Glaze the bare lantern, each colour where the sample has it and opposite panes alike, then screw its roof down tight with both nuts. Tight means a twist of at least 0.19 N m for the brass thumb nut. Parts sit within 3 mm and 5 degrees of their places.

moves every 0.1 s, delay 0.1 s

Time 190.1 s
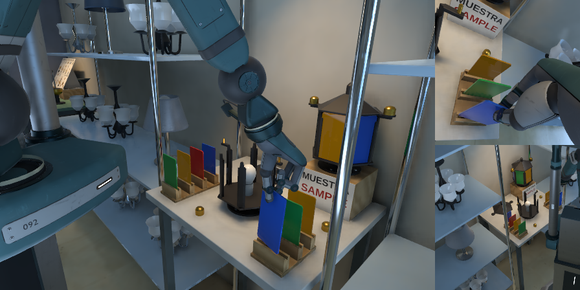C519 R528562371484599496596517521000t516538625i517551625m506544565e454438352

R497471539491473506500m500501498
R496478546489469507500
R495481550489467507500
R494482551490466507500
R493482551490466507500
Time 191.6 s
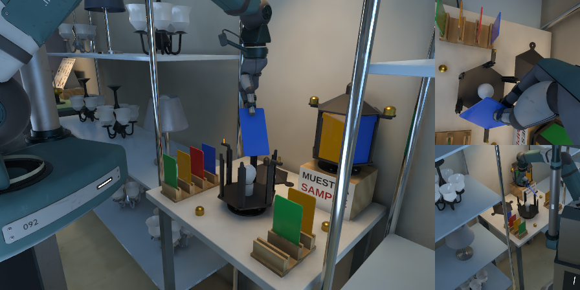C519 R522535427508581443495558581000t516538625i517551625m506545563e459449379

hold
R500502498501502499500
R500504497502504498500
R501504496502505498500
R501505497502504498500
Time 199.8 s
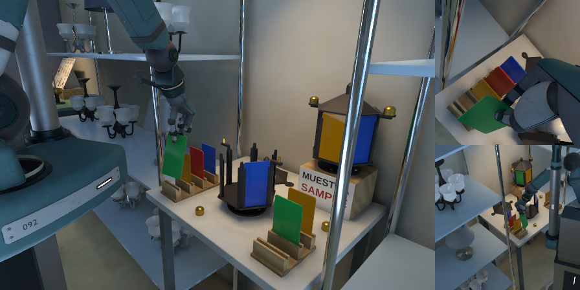C519 R473556440478596485563526573000t514539623i517552625m507545564e435436371

R547481488495533512500
R548481487495534512500
R549480486495534512500
R548480486495534511500
R548480486494534511500
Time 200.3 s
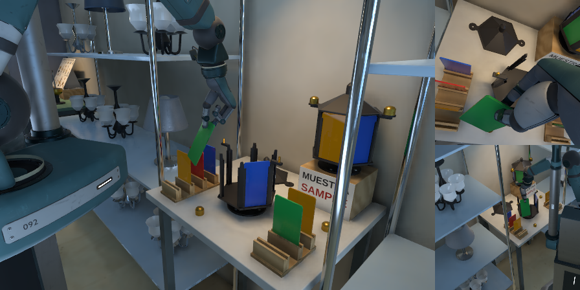C519 R497544434451587499585547522000t514539624i517552625m507545563e444439371

R547481486494533510500
R542483487494529509500
R536487489495525508500
R526495493496518505500t503508498m500500499
R516501496497511503500
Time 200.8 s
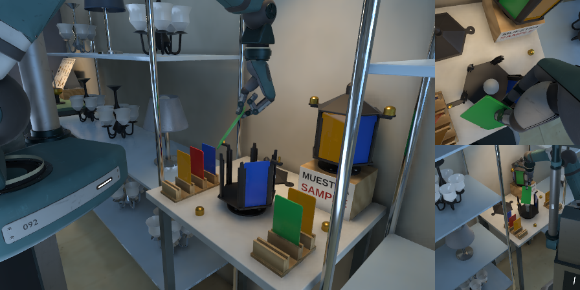C519 R518536428443579520574561472000t514539624i517552625m507545563e457445373

R506503498499505502500
R501501499
R500500500500500500500
hold
hold
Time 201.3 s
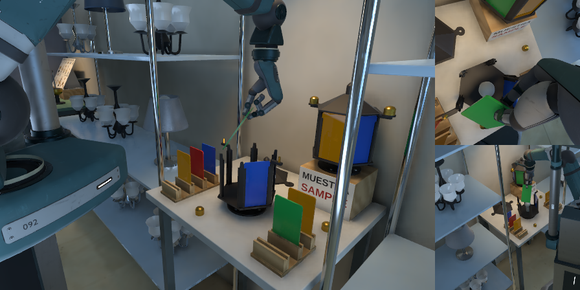C519 R521536428442578523571562466000t515539624i517552625m507545562e460447374

hold
hold
R499504501499501501500
R498508503499502501500
R499513503
R499514501
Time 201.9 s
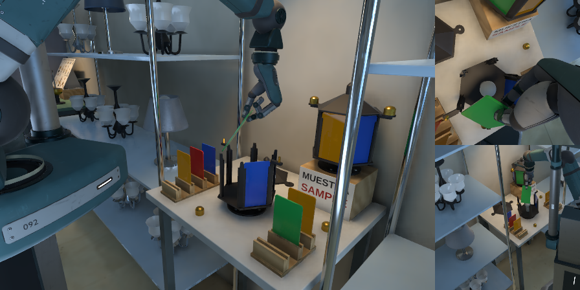C519 R521539429442578523570562464000t515539624i517552625m507545562e461448375

R500510499
Rt504508497
hold
hold
hold
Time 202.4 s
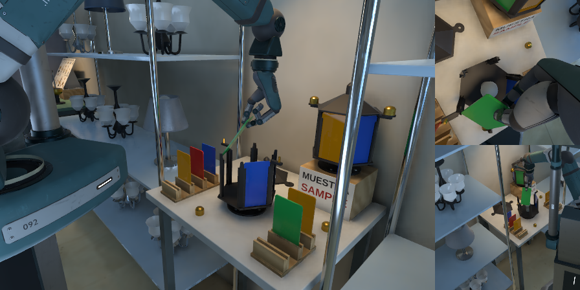C519 R520542429442578523570562464000t516539624i517552625m507545562e462449376

hold
hold
R500501502500497501500
R501503504500494501500
R501505503
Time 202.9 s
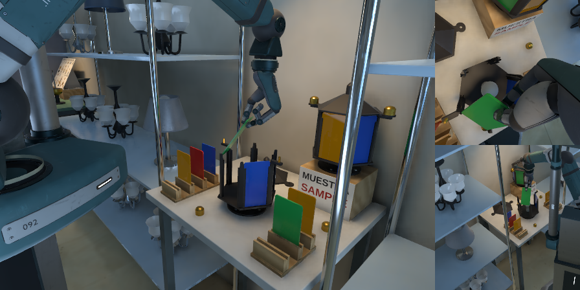C519 R520543429441578521570563466000t516539624i517552625m507545562e462450376

R501506501
R500504499
hold
hold
hold
R490497503t503506498i501494498
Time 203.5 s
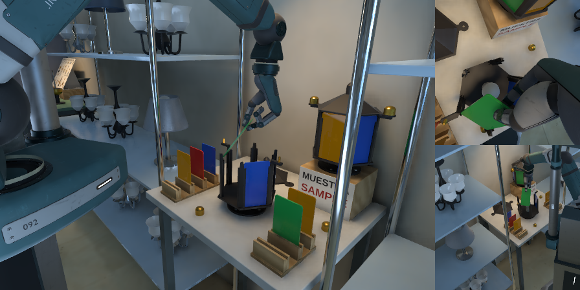C519 R521544429440578520571563468000t516539624i517552625m507545562e464451377

R480494505t503505499i501495499m500500501
R473495507t503505499i501496499
R473500508500500500500t503505499m500500502
R476509507i500498499m500499502
R479519505t502507498m500499502
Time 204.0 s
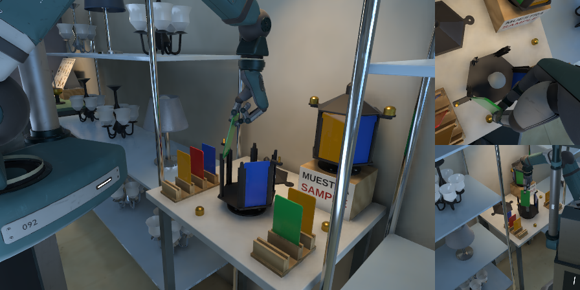C519 R512542432441578520571562468000t516535625i517552625m507545564e458447376

R488530503t501507498m500500502
R496539500m500500502
R499541499
R499535499
R499527499t501507498m500500501
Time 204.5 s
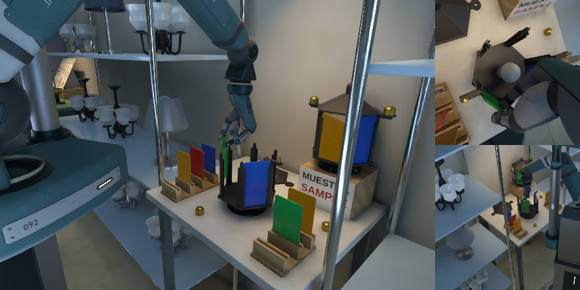C519 R506558434441578519571562468001t516534625i516556626m507544567e460450381

R499519499
R499510500
hold
hold
R499501500t500504499i500498499
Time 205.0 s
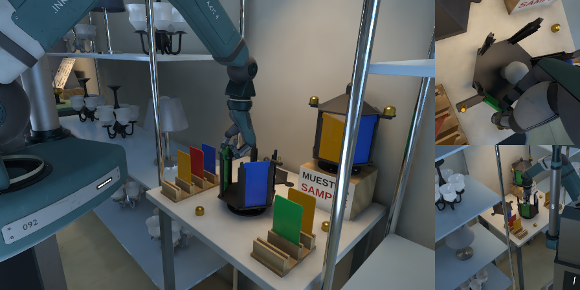C519 R506566433441578520571562468001t516533625i516555626m507544568e462453383

R500499500500500500500t500501500i500501500
R500498500t500498500i500502500
R500496500t500496500i499504500
R500487500t500491499i499511499m500500502
R501477497t500495500i499511499
R509472483503495497500t500499500i500507500m500500502
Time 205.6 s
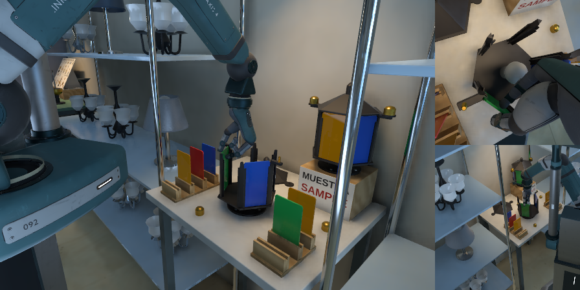C519 R506564434441578520572562468008t515529625i516560626m507544568e461452382

R518474468506490493500i500501500m500500502
R525483455507486490500m500500502
R529493447506483487500m500500502
R531498444504482485500m500500502
R531498443502482483500
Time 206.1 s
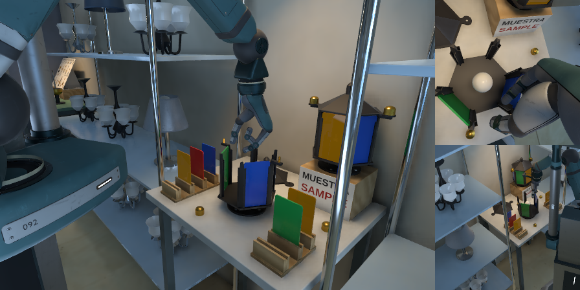C519 R517554415449584516584553488012t515528625i515566625m507544571e457443368

R530498443499482482500m499500502
R530500444497482482500
R528509448495484483500
R524518456494487486500m500500501
R515524471496492491500
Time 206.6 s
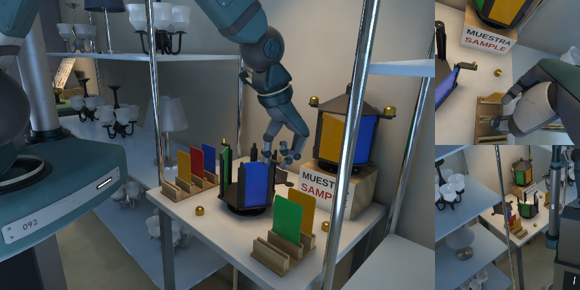C519 R533555387475597502595525517012t515528625i515566625m506544574e455440357

R506524486498496496500
R502516495
R501506498500500499500
hold
hold
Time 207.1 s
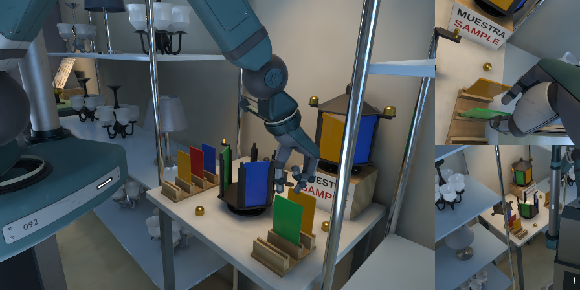C519 R537564379483598496595517524012t515528625i515566625m506544574e461443356

R500510500
R500520500
R500524499
R500521499t500507499i500495500
R500513500
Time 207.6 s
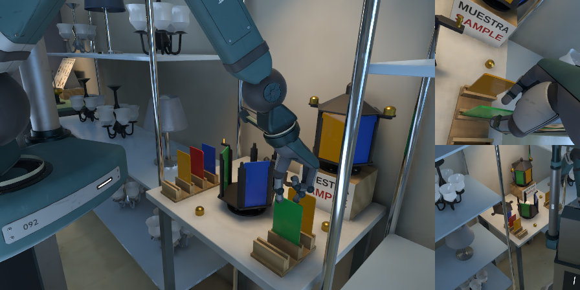C519 R537570379483598496596517524012t515528625i515566625m506544574e465445357

Ri500495500
Rt500504500i501495500
Ri501495500
Rt500503500i501495500
Rt499504500i500495500
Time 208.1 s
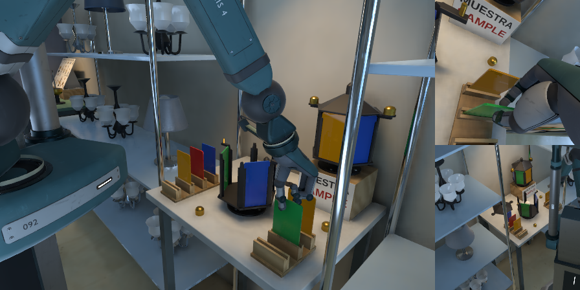C519 R537574379483599496596517524000t515536624i516558626m506544574e467447357

Ri500495500
Rt500501500i500498500
Rt501503498i501496498m500500499
Rm500500497
Rt501506499i501495499
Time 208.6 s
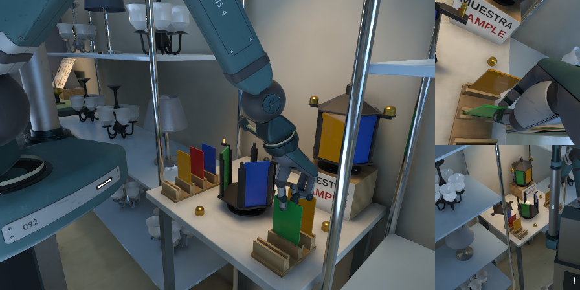C519 R537574379483599496596517524000t515537624i516554626m506544574e467447357

Rm500500497
Rm500500497
Ri500495498m500500497
R500499499t501506498i501494498
R500490499t501510497i501491497m500500497
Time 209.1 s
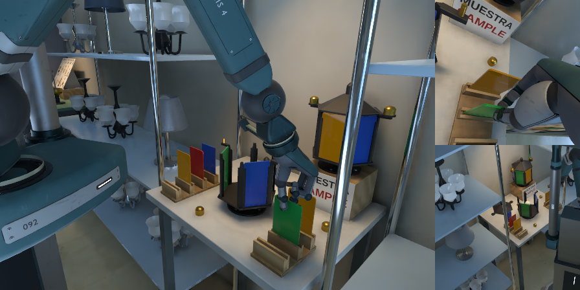C519 R537574379483599496596517524000t515538625i517554626m506544569e467447357

R499479500i501490496m500500497
R499469500t501510497i501489496m500500497
R500463500m500500497
R501456501500501501500
R503451505501502503500
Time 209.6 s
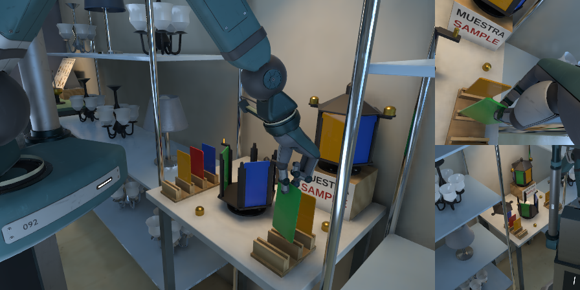C519 R537562379484599496596517524000t515540624i516553626m506544565e460442355

R509452517503507508500t501509497m500501499
R516457531504514514500
R521467542504519519500
R523474548503523521500
R522477550500524520500
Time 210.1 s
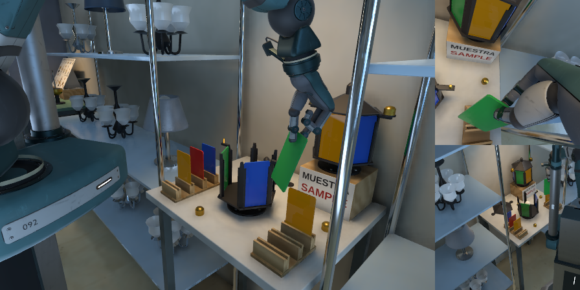C519 R544537393462592508593538504000t516540624i516553626m506545563e462444360

R521479550498524519500
R518491544496522516500
R515505535495518513500
R509514521497511508500
R503517508
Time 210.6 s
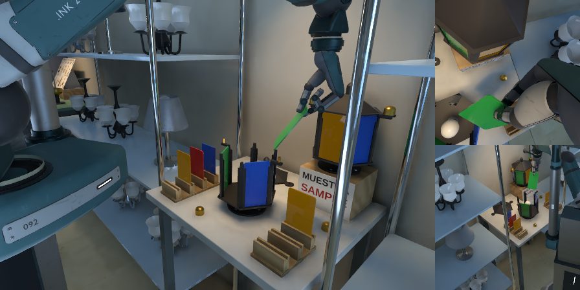C519 R552532415443579522573561470000t516540624i516553626m506545563e479462372

R500510500500501500500
R500503499
hold
R500500500
hold
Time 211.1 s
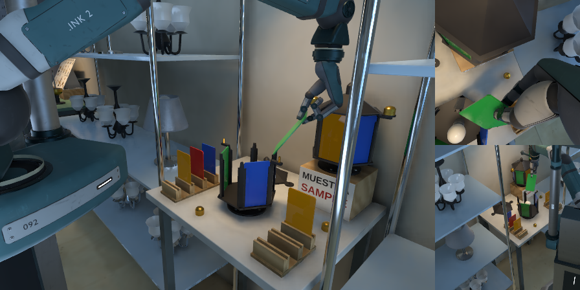C519 R553536417442578523571562466000t516540624i516553626m506545563e481466374

hold
hold
R501505500499499502500
R502510501499498503500
R502514501499498503500
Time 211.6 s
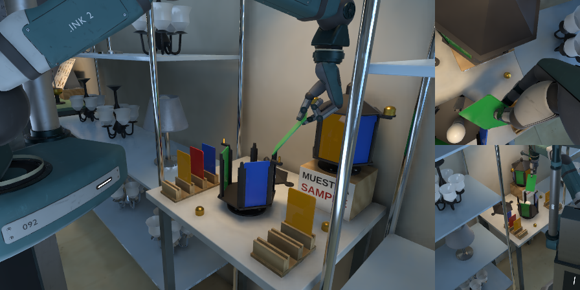C519 R553538417441577522570563467000t516540624i516553626m506545563e482466374

R501514501
R500509500
hold
hold
hold
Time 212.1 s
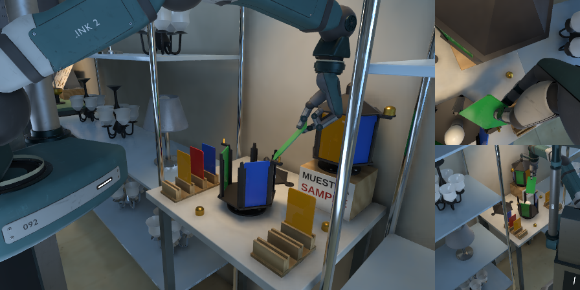C519 R554542418439577521569564467000t516540624i516553626m506545563e484470376

hold
Rt499509497i502489496m500500499
hold
hold
R500504499
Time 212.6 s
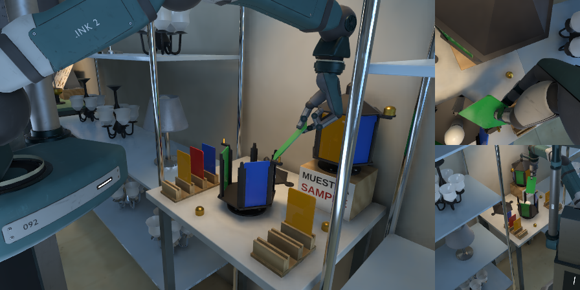C519 R554542418439577521569564467000t515540624i516553626m506545563e484470375

R500508499
R499507499
hold
hold
hold
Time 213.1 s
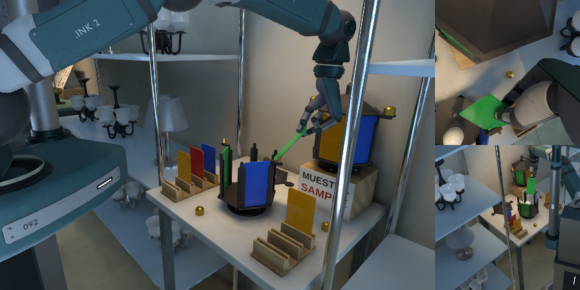C519 R554545417439577521569564467000t515540624i516553626m506545562e484470375

R492497503t500508497i502490497
R484493505t499507498i501492497
R478493507t499506498m500500501
R476496508500500500500t499506498i501494498m500500502
R476501509
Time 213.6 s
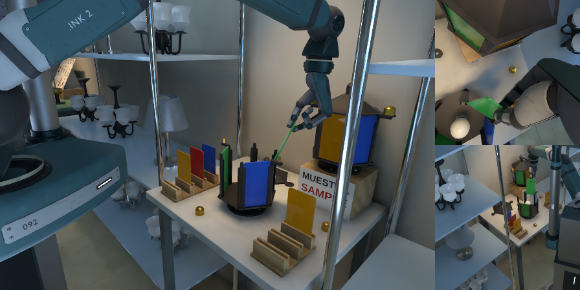C519 R547542420440577521570564467000t515538625i516552625m506545563e480465376

R477507509t500507498i501496499m500499502
R482518507m500499502
R490526504m500499502
R496534500m500500502
R499537499
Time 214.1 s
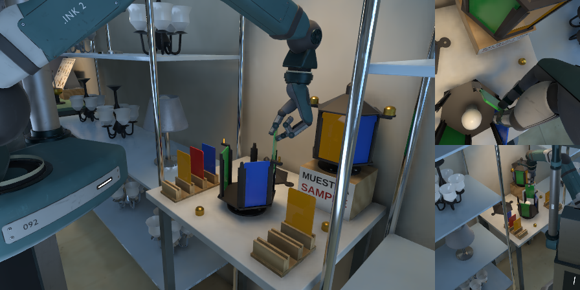C519 R539550423440577521570563467000t514535625i516556627m506544566e475461377

R499534500
R499527500
R499520500500500500500
R500515500
R500509500
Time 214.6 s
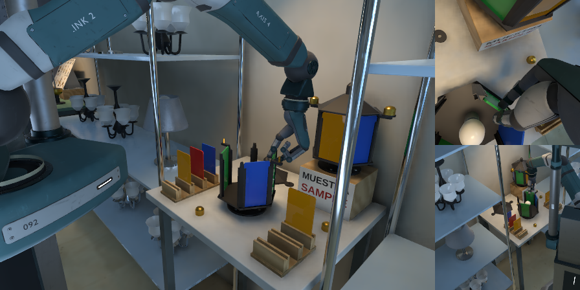C519 R539565423440577521570563467000t514535625i516556627m506544567e479466379

hold
hold
R499501500t501505499i500497499
R500499499500500500500t500501500i500501500
R500499499t500498500i500502500
R500497500t500496500i500504500
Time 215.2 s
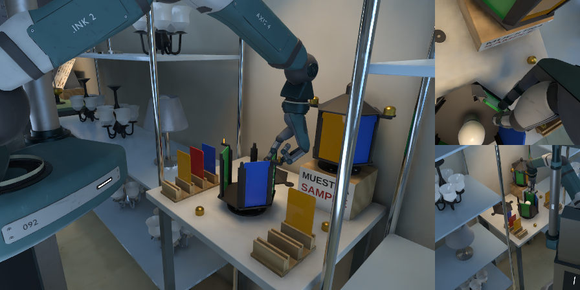C519 R539566423440577521570563467002t514533626i516555626m506544567e480467379

R500488500t501492499i499511499m500500502
R498477501500499500500t501494499i499512499m500499503
R492467507501494498500t501498499i499507499m500499505
R485465515503487496500t500501499i499501500
R473478526505477493500
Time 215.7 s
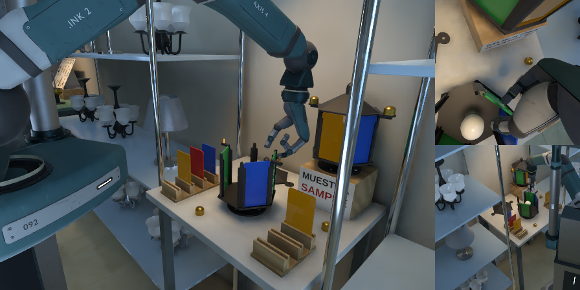C519 R538557424440578519572563470014t515526625i516567625m506543571e476462378

R465493535506470490500t500501500m500500502
R460502540507466488500i500499500
R459505541507466488500
R458505540506466488500m500501501
R458505540506466487500
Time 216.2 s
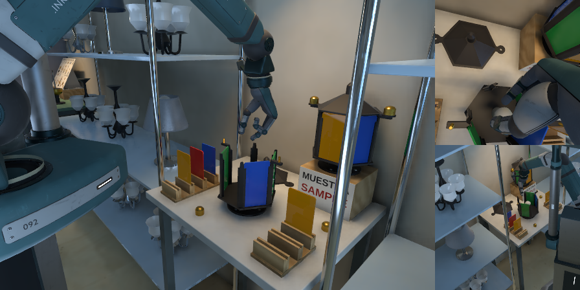C519 R520553441451587498585549519012t515528625i515566626m506543574e462452382

R457506540506466486500t500501500
R457506539506467486500
R459509536505469487500
R463514532505473488500
R475519522504482492500
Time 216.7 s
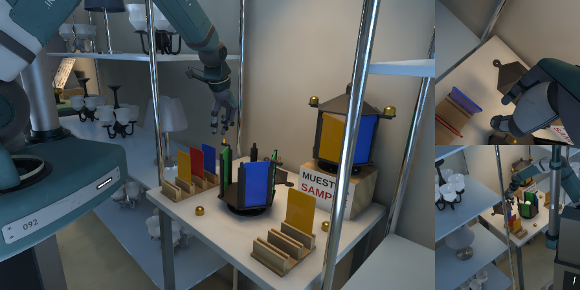C519 R500557461480597485565525572011t515528625i515566626m506544574e451449387

R486519512502492496500
R494513504501497499500
hold
hold
hold
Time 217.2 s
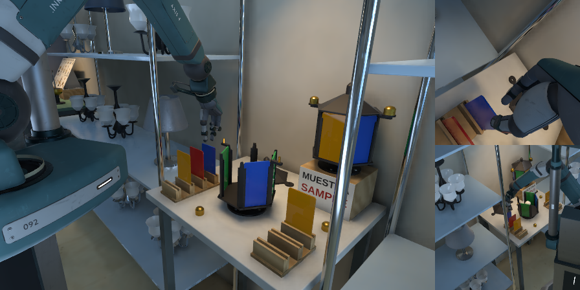C519 R493564467491598485553518583011t515529625i515566626m506544574e449451391

R500510501
R500520500
R501524500
R500522500501501500500t500506500i500495500
R500513500
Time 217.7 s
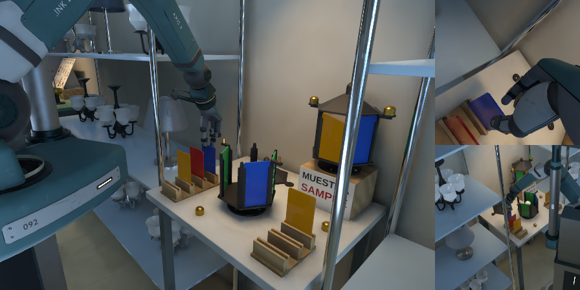C519 R493571467490598485553518583011t515529625i515566626m506544574e451454394

Rt500506500i500494500
Rt500505500i501494500
Rt500505500i501494500
Rt500505500i501494500
Rt500506500i501494500
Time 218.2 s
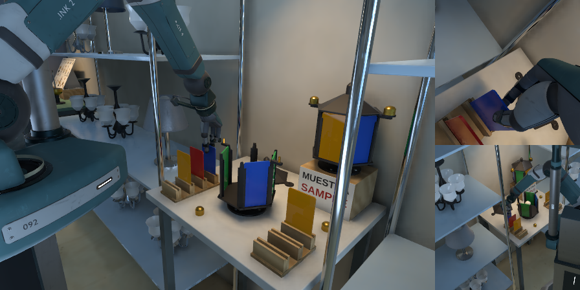C519 R493574467490599486554517582000t515537625i516557626m506544574e452456396

Rt500502499i500497499
Rt500504498i500496498m500500498
Rm500500497
Rt500507498i501493498m500500497
Rm500500497
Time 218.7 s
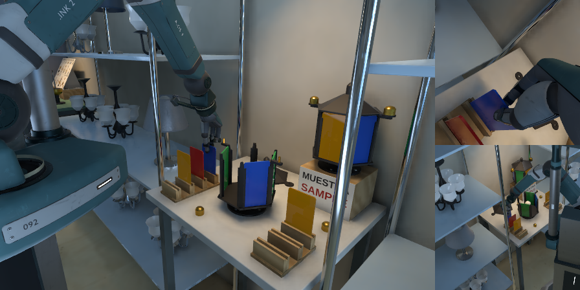C519 R493574467490599486554517582000t515539624i516555626m506544573e452456396

hold
R500498500t500508498i501492498m500500498
R500488500t501511497i502489497m500500497
R500477500i502488496m500500497
R500466500t501511496m500500497
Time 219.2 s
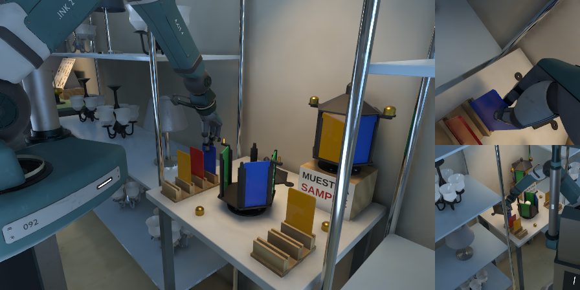C519 R493572467490599486554517582000t515540625i516554626m506544569e451455395

R500459500m500500497
R500449500
R502443499498499500500m500501497
R511444498492491499500
R522450496484482499500
